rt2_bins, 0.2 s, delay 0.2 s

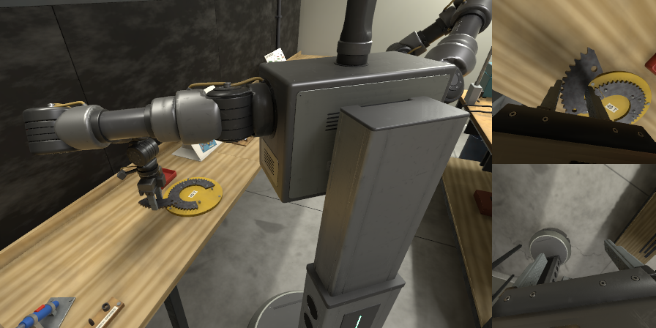R 368 -410 229, 0 0 -100, 0 -100 0, 110. L 326 499 99, 1 0 -100, 96 -29 1, 45. Base. Camera -453 357 712, 82 -20 -54, -25 -97 -3

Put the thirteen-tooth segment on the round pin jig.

0 128 128 128 128 128 128 0 143 91 127 130 128 199 174 128 128 128
